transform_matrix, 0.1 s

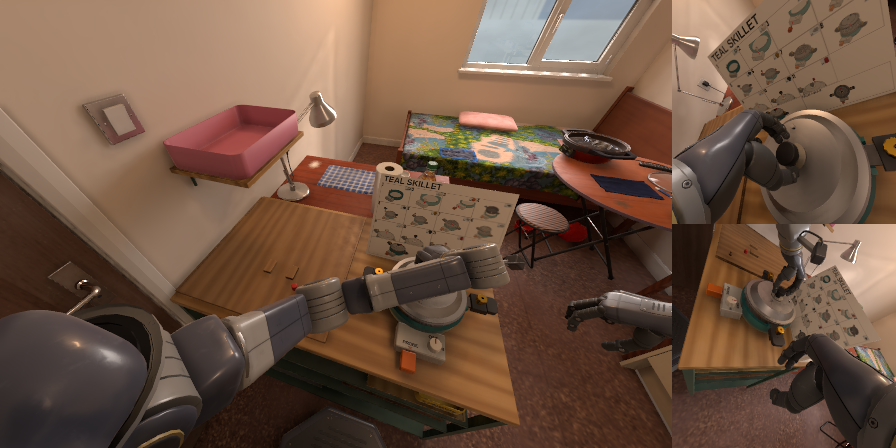R 433 -427 192, 0 0 -100, 53 85 1, 39, tips 15 20 124, 24 74 126, 6 74 125, -10 40 66, -21 38 60. L 521 -129 141, 0 -1 -100, -94 -35 0, 45, tips 15 -17 124, 24 -77 125, 7 -77 125, -10 -40 66, -21 -39 59. Base. Camera 112 21 674, 69 21 -69, 30 -96 0
right matrix: -0.846 0.533 0.003 0.433 0.533 0.846 0.005 -0.427 0.000 0.006 -1.000 0.192; gripper: 0.039; thumb: 0.015 0.020 0.124; index: 0.024 0.074 0.126; middle: 0.006 0.074 0.125; ring: -0.010 0.040 0.066; little: -0.021 0.038 0.060
left matrix: 0.353 -0.936 0.002 0.521 -0.935 -0.353 -0.010 -0.129 0.010 0.002 -1.000 0.141; gripper: 0.045; thumb: 0.015 -0.017 0.124; index: 0.024 -0.077 0.125; middle: 0.007 -0.077 0.125; ring: -0.010 -0.040 0.066; little: -0.021 -0.039 0.059
base: 0.000 0.000 0.000

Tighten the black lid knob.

right matrix: -0.846 0.533 0.003 0.432 0.533 0.846 0.004 -0.426 -0.001 0.005 -1.000 0.192; little: -0.021 0.039 0.059
left matrix: 0.506 -0.862 -0.002 0.520 -0.862 -0.506 -0.001 -0.129 0.000 0.002 -1.000 0.142; thumb: 0.016 -0.017 0.124; middle: 0.007 -0.078 0.125; ring: -0.010 -0.040 0.065
